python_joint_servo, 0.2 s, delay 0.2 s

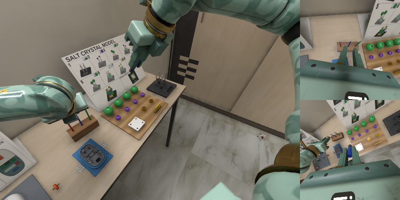R joints 129 56 -94 119 -108 86 -149, 496 -181 1130, 45 28 -85, 23 -95 -20, 13. L joints 114 18 -109 106 86 -90 -53, 566 48 968, 61 4 -79, 8 -100 1, 18. Torso joints 275. Base. Head -30 43. Camera 164 -41 1315, 63 -36 -68, -50 -87 0
right.servo_j([2.253, 0.975, -1.640, 2.081, -1.891, 1.502, -2.607])
right.gripper.move(0.013)
left.servo_j([1.984, 0.310, -1.907, 1.845, 1.499, -1.563, -0.928])
left.gripper.move(0.018)
torso.move(0.275)
base.move(0.000, 0.000, 0.000)
head.move(-0.519, 0.754)

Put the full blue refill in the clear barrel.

right.gripper.move(0.000)
left.servo_j([1.945, 0.305, -1.915, 1.804, 1.455, -1.535, -0.956])
head.move(-0.517, 0.754)
